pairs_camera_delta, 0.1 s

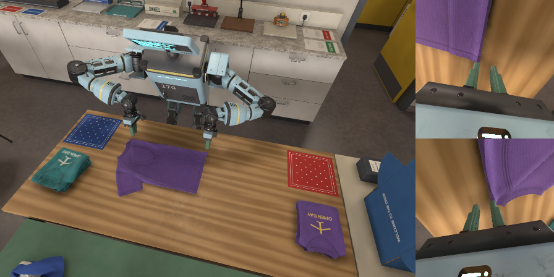R -444 -37 1381, -8 79 61, -20 58 -79, 24. L 2 40 1332, -7 79 61, 20 -59 78, 24. Base. Camera 1865, 4 -67 -74

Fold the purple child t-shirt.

R: position x=-5 y=-6 z=-20 rotation rx=+1.2 ry=+0.2 rz=-0.1 | L: position x=+1 y=-4 z=-21 rotation rx=+1.2 ry=+0.2 rz=-0.1 | base forward=+0 left=+0 turn_left=+0.0
